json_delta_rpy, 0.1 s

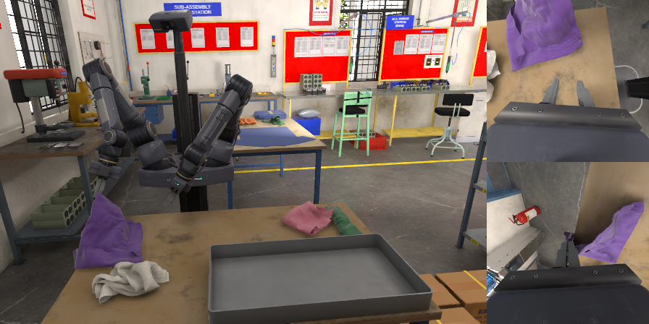R 442 -305 183, 34 -33 -88, -20 89 -41, 2. L 433 -43 130, 0 -53 -85, -98 16 -10, 35. Base. Camera 1581 164 665, -95 7 -32, 9 100 -3

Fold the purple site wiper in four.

{"right": {"position": {"x": 0.5, "y": 1.8, "z": 9.3}, "rotation": {"roll": -0.8, "pitch": 2.3, "yaw": 2.7}, "grip": 0.00}, "left": {"position": {"x": 1.0, "y": 4.3, "z": 4.1}, "rotation": {"roll": -1.7, "pitch": 0.8, "yaw": 0.6}, "grip": 0.36}}
